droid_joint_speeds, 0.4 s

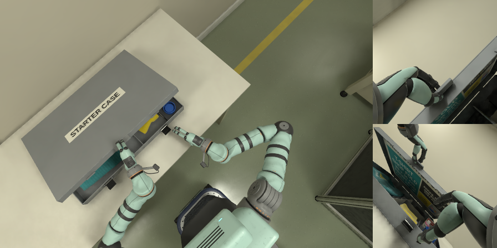R joints 33 76 -35 144 6 -67 103, 504 -204 132, 71 16 -69, 67 15 73, 73, tips 12 -3 104, 18 82 105, 3 82 106. L joints 76 36 -50 111 13 -85 96, 632 2 243, 81 -17 -56, -55 11 -83, 4, tips 12 -30 104, 18 -47 105, 3 -46 104. Torso joints 160. Base. Camera 329 -62 1220, 17 -17 -97, -71 -70 0

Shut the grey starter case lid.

[-0.16, -0.37, -0.14, -0.11, -0.61, -0.12, 0.05, 0.01, 0.000, -0.007, 0.000, -0.002, 0.008, 0.000, 0.000, 0.009, 0.000, -0.25, -0.01, -0.19, 0.08, -0.46, 0.05, 0.22, 1.00, 0.000, 0.000, 0.000, 0.000, -0.002, 0.001, 0.000, 0.000, 0.000, 0.000, 0.000, 0.000, 0.000]
